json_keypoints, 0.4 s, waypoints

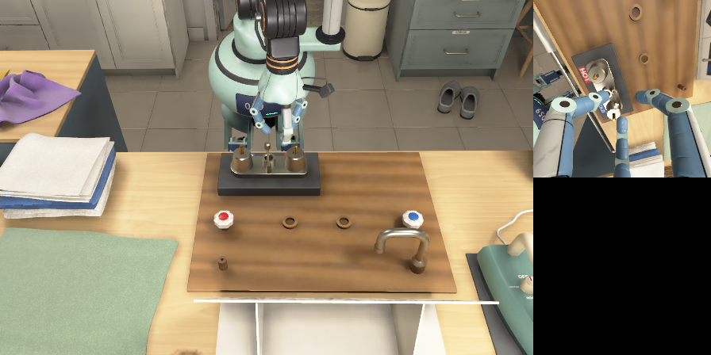R 452 63 1060, 8 -2 -100, 68 -73 7, 44, tips 0 -30 146, 26 15 146, -26 15 146. Base. Camera 1221 68 1738, -68 -3 -73, -2 100 -3
{"arm": {"points": [441.6, 65.2, 1179.2, 430.0, 86.3, 1057.4, 473.3, 39.7, 1061.8], "thumb": [0.0, -29.8, 146.0], "index": [25.6, 15.3, 146.0], "middle": [-26.0, 15.0, 146.1]}, "base": [0.0, 0.0, 0.000]}

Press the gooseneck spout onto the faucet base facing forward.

{"arm": {"points": [487.6, 160.2, 1173.9, 502.5, 173.7, 1051.3, 555.9, 145.0, 1071.3], "thumb": [0.0, -29.5, 146.9], "index": [25.5, 15.2, 147.0], "middle": [-26.2, 15.0, 146.1]}}
